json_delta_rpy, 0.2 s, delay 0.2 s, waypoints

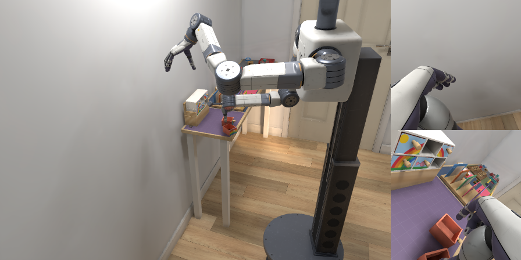R 468 -351 101, 2 -22 -98, 11 -97 22, 50, tips 15 3 124, 15 91 126, 6 44 74, -10 40 66, -21 39 60. L 642 -47 522, 0 0 -100, -100 0 0, 96, tips 15 12 123, 21 -106 124, 4 -106 125, -13 -107 122, -28 -104 102. Camera 353 1278 1020, 16 -84 -53, -99 -14 -7

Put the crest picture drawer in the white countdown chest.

{"right": {"position": {"x": -25.3, "y": 27.2, "z": -12.2}, "rotation": {"roll": 8.9, "pitch": -9.0, "yaw": -33.9}, "thumb": {"thumb_x": 0.3, "thumb_y": -0.5, "thumb_z": -0.1}, "index": {"index_x": 0.7, "index_y": 0.4, "index_z": -0.1}, "middle": {"middle_x": 0.0, "middle_y": 0.0, "middle_z": -0.4}, "ring": {"ring_x": 0.0, "ring_y": 0.0, "ring_z": 0.1}, "little": {"little_x": -0.1, "little_y": -0.2, "little_z": -1.6}}, "left": {"position": {"x": -0.4, "y": 0.8, "z": -0.1}, "rotation": {"roll": -0.1, "pitch": 0.0, "yaw": 0.0}}}
